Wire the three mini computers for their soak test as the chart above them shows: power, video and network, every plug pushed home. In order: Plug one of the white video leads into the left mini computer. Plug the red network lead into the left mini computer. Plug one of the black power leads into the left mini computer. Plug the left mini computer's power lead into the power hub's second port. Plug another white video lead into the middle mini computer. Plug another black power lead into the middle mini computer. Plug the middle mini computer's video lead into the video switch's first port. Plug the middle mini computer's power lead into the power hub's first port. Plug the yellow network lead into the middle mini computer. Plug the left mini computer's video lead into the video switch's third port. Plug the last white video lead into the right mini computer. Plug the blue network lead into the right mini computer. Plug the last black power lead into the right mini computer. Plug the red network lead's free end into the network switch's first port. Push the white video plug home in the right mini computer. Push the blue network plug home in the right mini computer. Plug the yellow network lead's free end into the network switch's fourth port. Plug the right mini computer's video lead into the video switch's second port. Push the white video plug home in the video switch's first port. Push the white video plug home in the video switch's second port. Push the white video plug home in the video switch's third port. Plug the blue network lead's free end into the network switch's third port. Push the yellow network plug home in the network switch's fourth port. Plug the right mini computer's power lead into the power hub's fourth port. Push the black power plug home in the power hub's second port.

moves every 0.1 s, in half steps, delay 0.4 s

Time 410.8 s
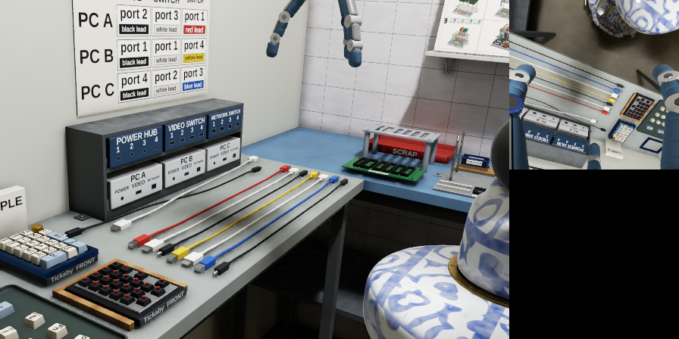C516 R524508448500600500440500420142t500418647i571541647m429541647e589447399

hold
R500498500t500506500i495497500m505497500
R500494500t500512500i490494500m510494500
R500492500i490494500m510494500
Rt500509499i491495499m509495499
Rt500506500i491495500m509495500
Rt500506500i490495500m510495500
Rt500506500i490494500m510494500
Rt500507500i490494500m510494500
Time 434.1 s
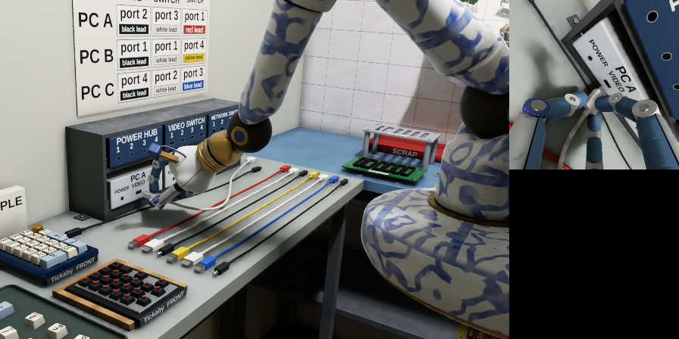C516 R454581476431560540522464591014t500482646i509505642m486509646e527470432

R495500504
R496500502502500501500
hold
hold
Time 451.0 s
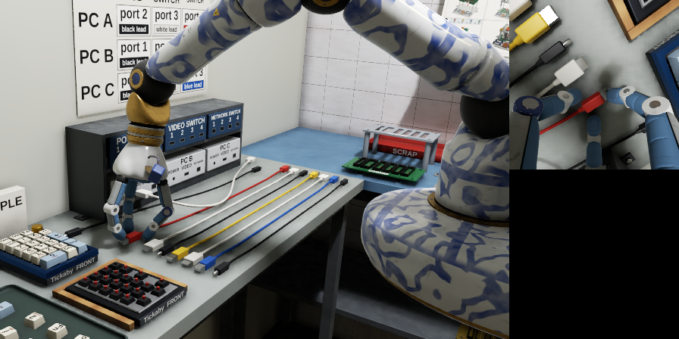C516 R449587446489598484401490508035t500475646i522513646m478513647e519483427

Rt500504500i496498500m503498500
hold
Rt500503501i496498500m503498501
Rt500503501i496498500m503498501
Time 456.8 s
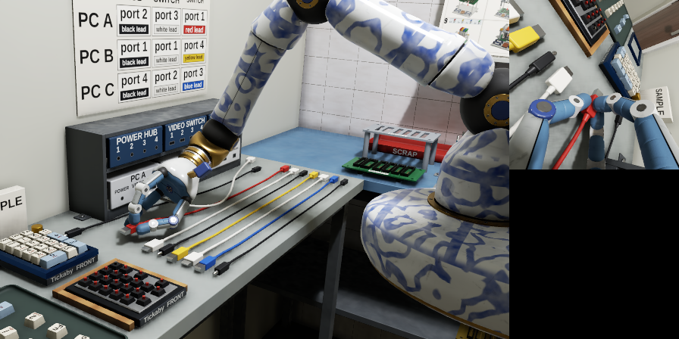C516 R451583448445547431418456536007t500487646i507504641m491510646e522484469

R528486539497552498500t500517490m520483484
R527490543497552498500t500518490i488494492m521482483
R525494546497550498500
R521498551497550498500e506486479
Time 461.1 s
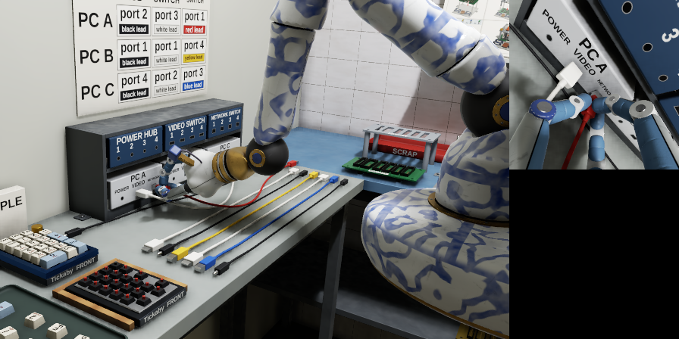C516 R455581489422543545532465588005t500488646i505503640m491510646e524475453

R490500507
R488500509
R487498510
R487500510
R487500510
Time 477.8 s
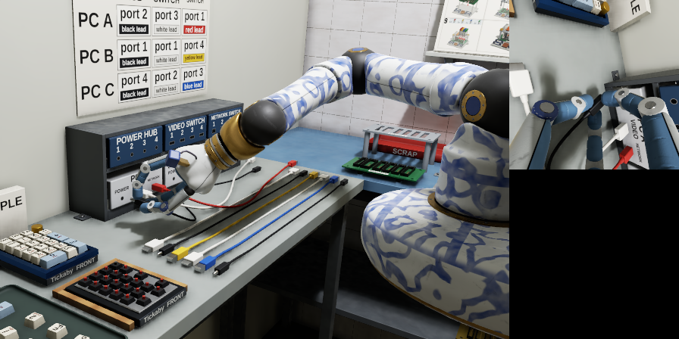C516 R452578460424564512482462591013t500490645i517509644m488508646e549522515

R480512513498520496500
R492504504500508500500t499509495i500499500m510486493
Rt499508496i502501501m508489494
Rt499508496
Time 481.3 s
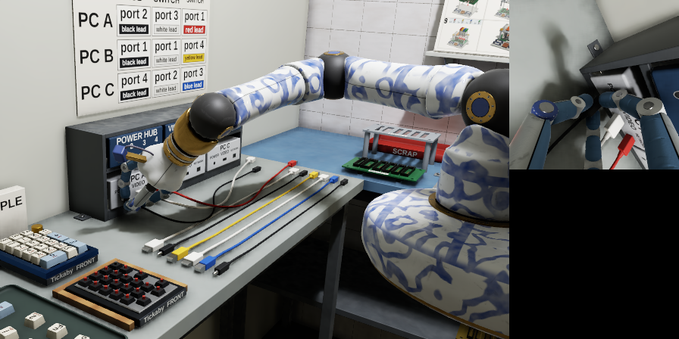C516 R444582469440573533510466594012t500490645i514507644m486506647e537523506

R506500499e502506504
R507500498
Rt499510495i497497498m512491493
Rt499507496i499499499m509491494
Rt499507496
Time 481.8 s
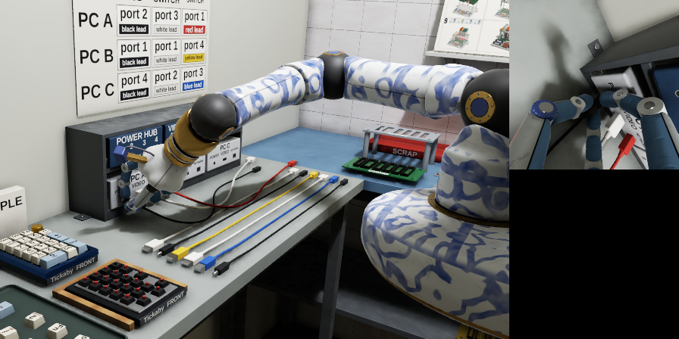C516 R444582469440573533510466594012t500490645i516508644m487508647e538524507

Rt499507496
Rt499508496
hold
R501500498500504500500
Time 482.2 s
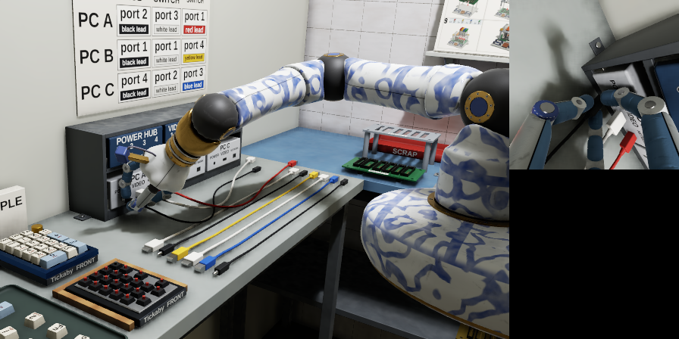C516 R445582469440573533510467594013t500491645i517508644m488509647e538524507

R501500498500510503500
R500502497499512504500t499508496i498500499
R501502498500510503500
R501502498500508503500
R501502498499506502500
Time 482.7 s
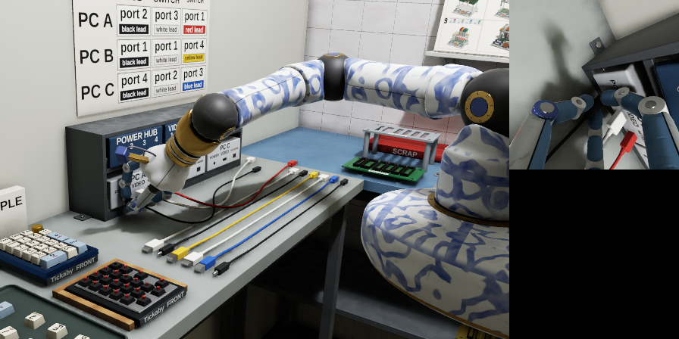C516 R445582469441573534512467594013t500491645i517508644m488509647e537524506

R500502500500504500500
R500500500
hold
hold
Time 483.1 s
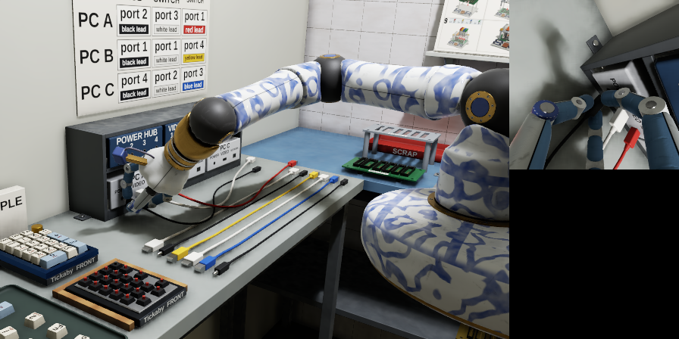C516 R445582469442572537519467593013t500491645i517508644m488509647e536525505

R498498503498498499500
R494498505498496499500
R492500507498496499500i497500499m509490494
R492500504
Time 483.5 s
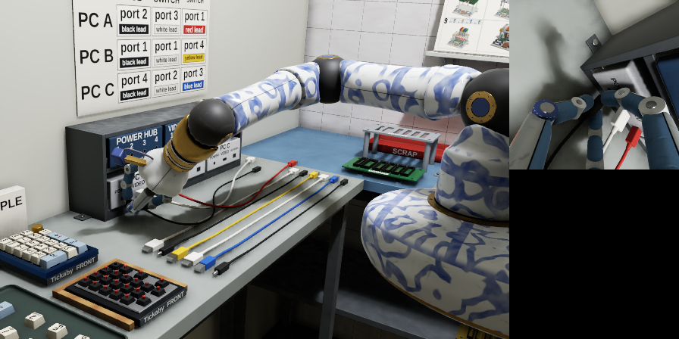C516 R445583468442572538520467592013t500491645i517508644m488509647e535525504

Rm510489494
Rt499509495i496499499m512489492
Rt499511494i495498498m514489491
Rt499511494i495497498m515488491
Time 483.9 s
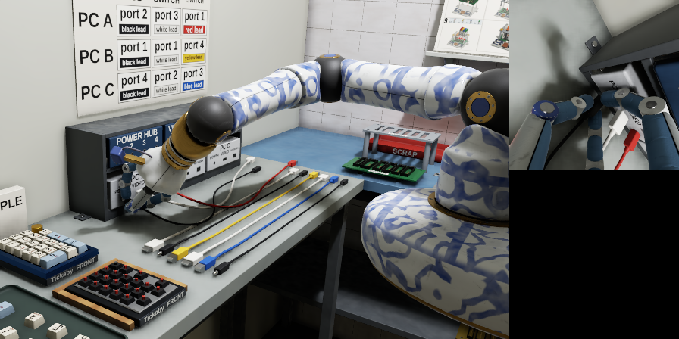C516 R444582469442573536518468593013t500490645i516508643m488509647e535525505

Rt499511494
R495502506t499511494m514489491
R491500508
R490500510
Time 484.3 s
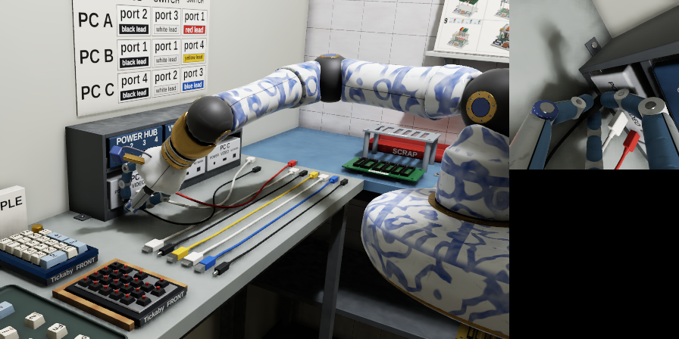C516 R444582469442573536518468593012t500490645i515508643m487508647e535525505

R489502512
hold
Rt499512494i498498499m516491491
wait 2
R497504508
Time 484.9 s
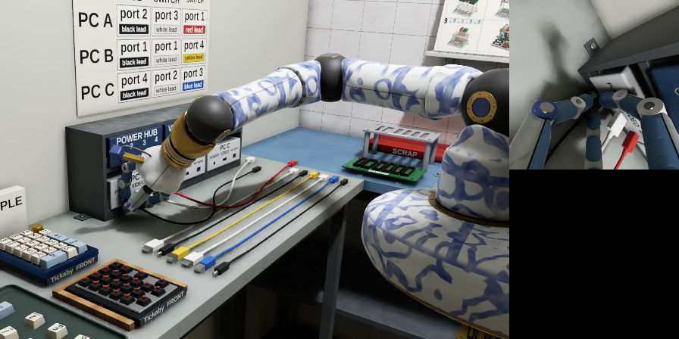C516 R444582469441573536518468593012t500490645i514507643m486507647e536524505

R503504502
R507502500e502504501
R507502500t499512494i496498498e503508502
R506502499
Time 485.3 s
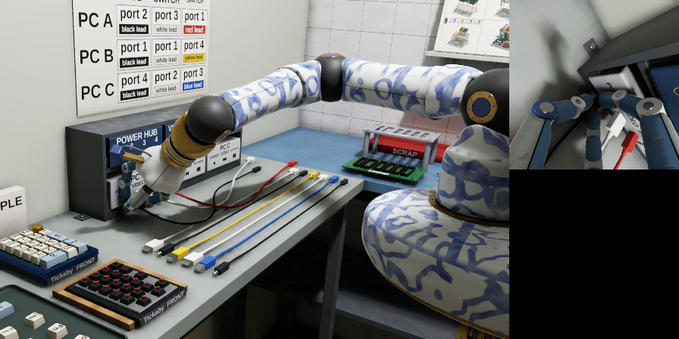C516 R444582469441572536518468593012t500490646i514507644m487507647e536524505

Rt499511493i494499497m513487490
Rt499507496i499501500m509489494
R500498500t499507496
Rt499507496
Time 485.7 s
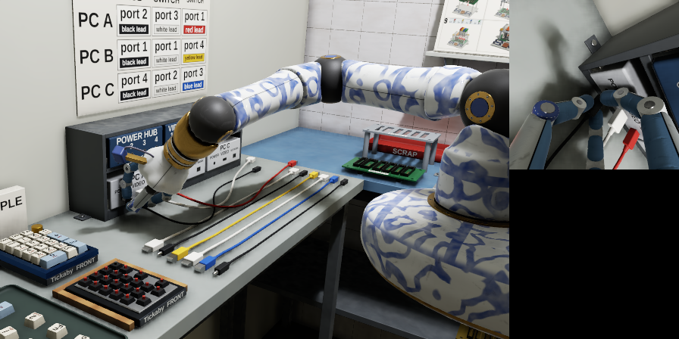C516 R445582469442573536518468593012t500491645i517508644m488509647e536525505

Rt499508496
R497500500500502500500
R493500500502508501500
R491500498502508501500
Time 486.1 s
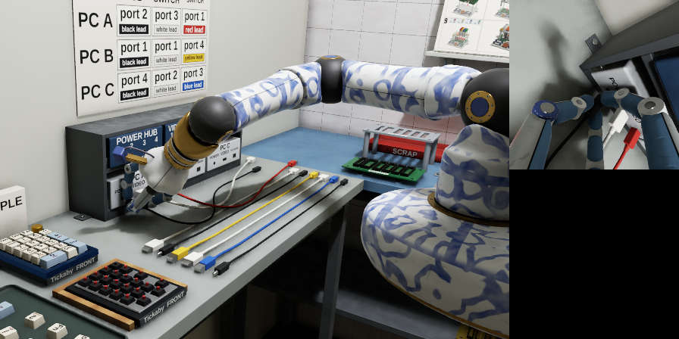C516 R445582469442573536518468593013t500491645i516509644m488509647e536525505

R492500501t499508495i499499499m511490493
R494500505t499510495i498498498m513490492
Rt499511494i497497498m515490491
Rt499512494i496497498
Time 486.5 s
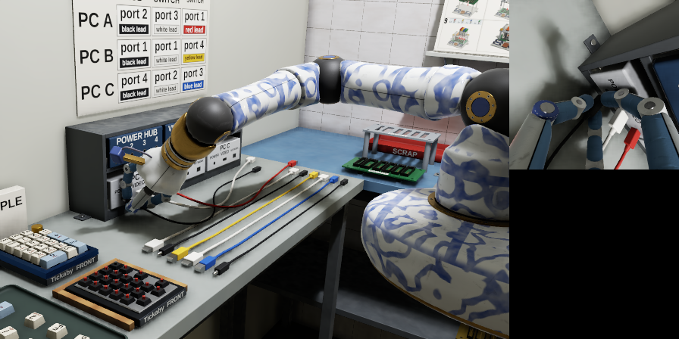C516 R444582469443573539521468592013t500491645i516509644m487508647e535525504

Rt499512494i497497499
Rt499512494
R494500505t499511494m516490491
R492500507t499511494
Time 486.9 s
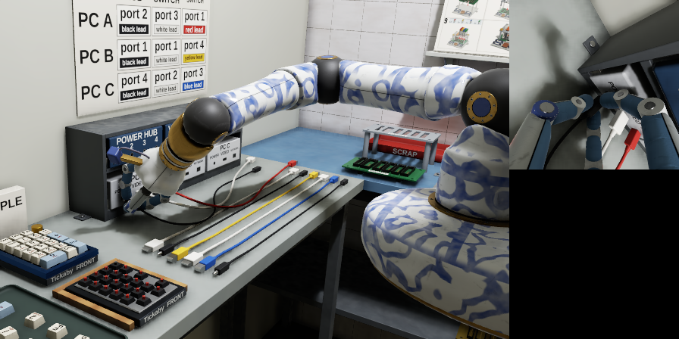C516 R444583469443573539522468592012t500490645i514508643m487507647e534525503

Rt499511494i498497499
R492500507t499512494i499497499
Rt499512493m517491490
Rt499512493
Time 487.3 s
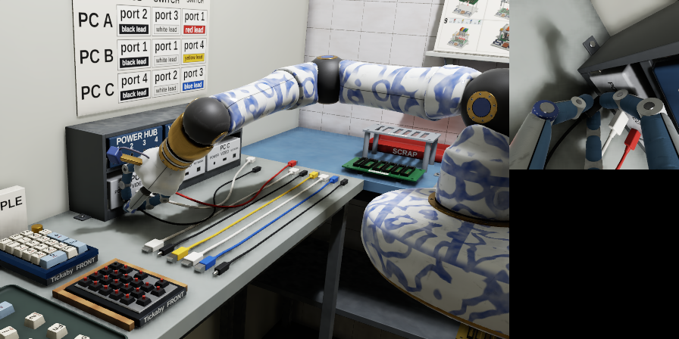C516 R444583469443573539522468592012t500490645i514508643m486507647e534525503

Rt498512493i500497499m517492490
R495500506t498512494m517492491
R500500503t498512494
R504500501t498512494
R506500499t498512494
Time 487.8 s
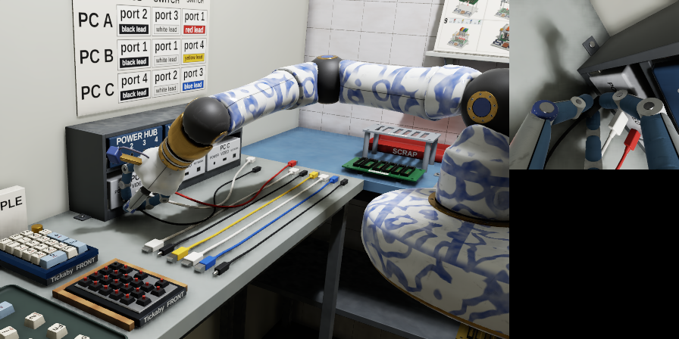C516 R444582469443573539522468592011t500490645i514508643m486507647e534525503

R506500499t498511494i496498499m514488491
R504500498t499507496i500501500m508489494
Rt499507496i499501500
Rt499507496
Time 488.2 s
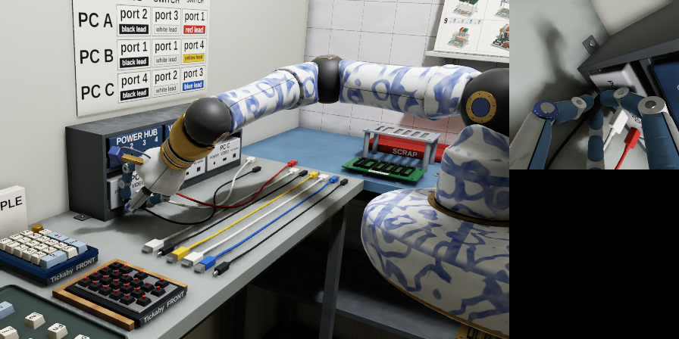C516 R444582469443572539522468592012t500491645i517507644m490510646e534525504

Rt499508496
hold
R504500498
R518500489
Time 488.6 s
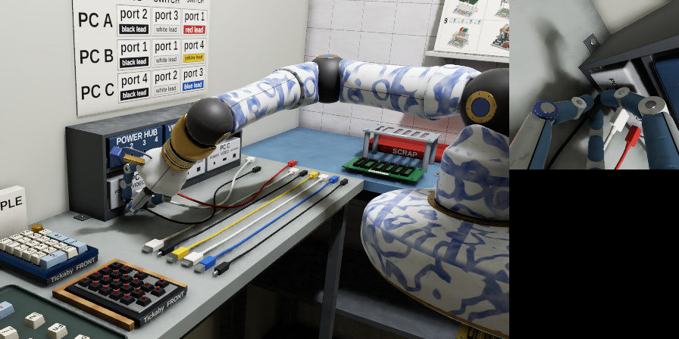C516 R445582469443572539522468592013t500491645i517508644m489510647e534525504

R535500477e503506502
R538502463503496502500t499508496i499501500m508488494
R531506456505490504500i498501500m509488494
R521510456506486505500t499508496i499501500m508488494
R516512462506486505500
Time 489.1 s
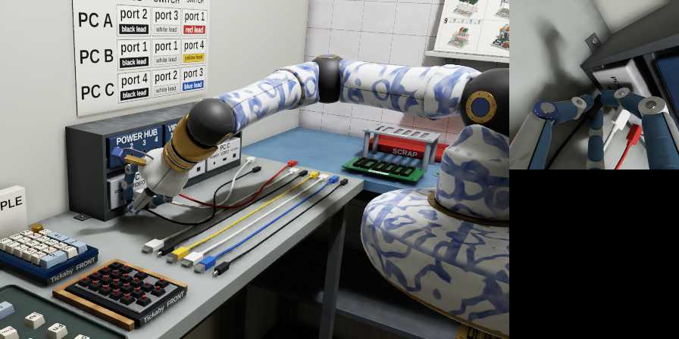C516 R447583467443572539522467592013t500491645i517508644m489510647e535525504

R509518474506490502500
R505520486t500506497m508491495e497516498
R501514496t500505497i501501500m506492496
hold
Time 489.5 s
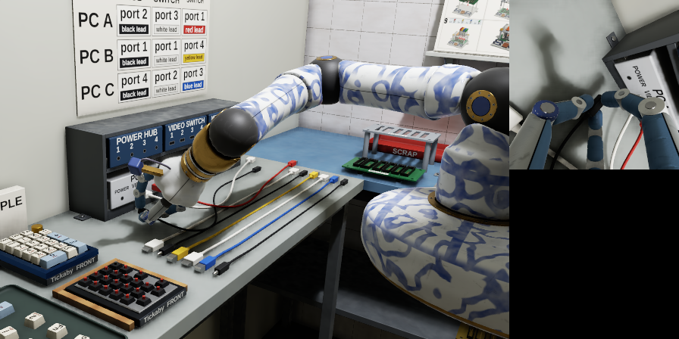C516 R453584459439570538517465592013t500491645i516509644m488509647e534526503

hold
hold
hold
R501502498506500512500t500504499i501500501m504493497
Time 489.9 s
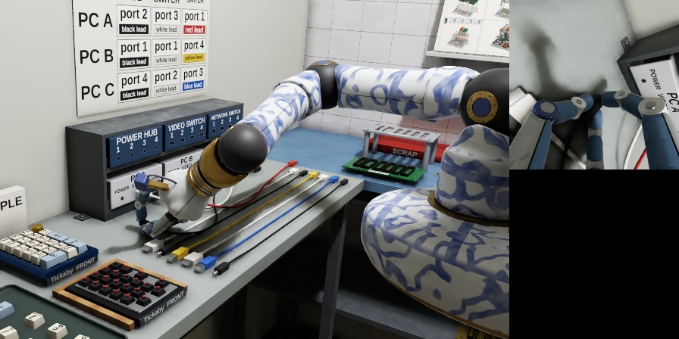C516 R454587456437568537513463592013t500490646i516509644m488509647e533528502

R502504497512500524500t500502499i502501501m503494498
R502504497514500528500i503502501m503495498
R502504497517500528500
R502504497517500528500
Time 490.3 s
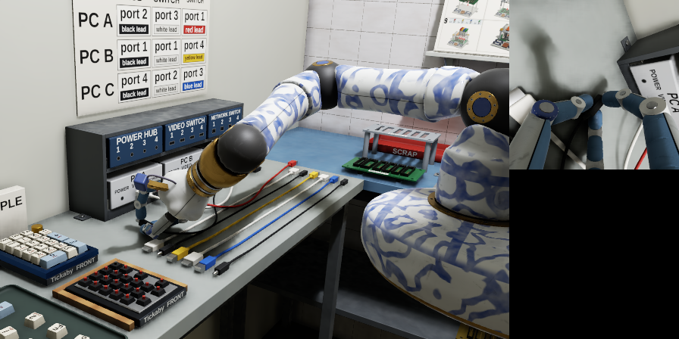C516 R454587456436568537514463592014t500490645i517510644m488509647e533528502

R502508497515500526500e486524482
R501510498512500517500e491522488
Rt500499500m505496497
Rt500499500
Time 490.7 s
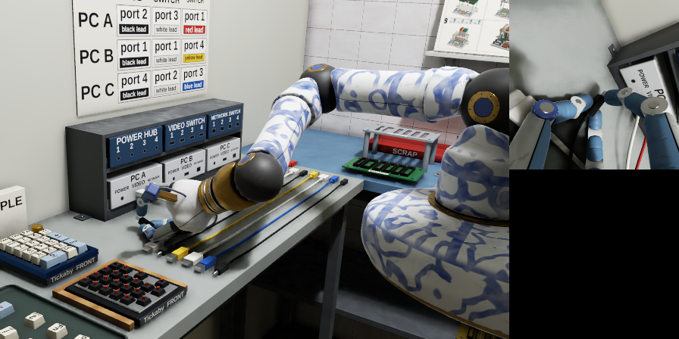C516 R454586455424547544523457587016t500490645i520512645m487509647e530530499

Ri501500500
R500512500
R500504500m504495498
R499496502
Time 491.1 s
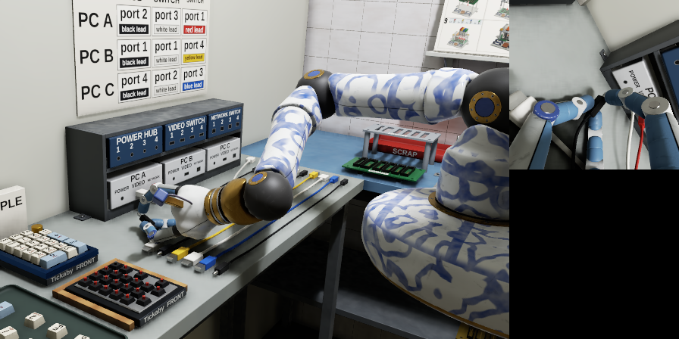C516 R454586455420540545526456586016t500491645i520512645m486510647e530532499

R488494506
R476494512m503497498
R471498518
R472502517
